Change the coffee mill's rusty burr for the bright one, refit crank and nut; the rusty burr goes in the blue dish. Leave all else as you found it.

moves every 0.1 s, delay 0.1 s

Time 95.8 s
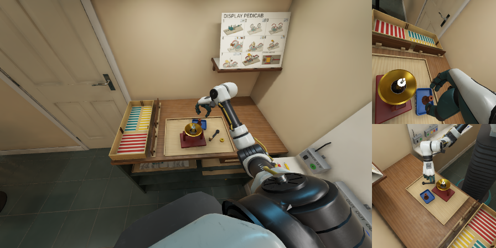C548 R527633390500600500421500561036t515521624i524572625m507572625r490540566l478539560e565611305

R538541500501502500500
R539540501
R539541501
R538539501500501500500
R531532500500502499500
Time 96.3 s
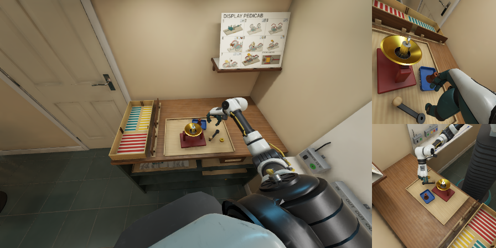C548 R548656391500600500422500563036t515521624i524572625m507572625r490540566l478539560e577609299

R522523500
R511511499
R503503499
hold
hold
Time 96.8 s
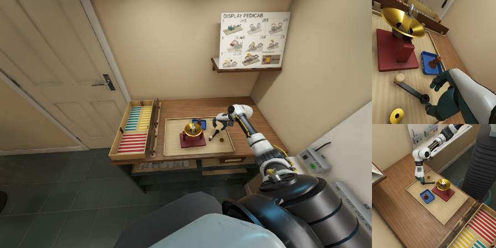C548 R556664392500600500423500564036t515521624i524572625m507572625r490540566l478539560e577608298

hold
hold
hold
R499498500
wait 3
R500510499
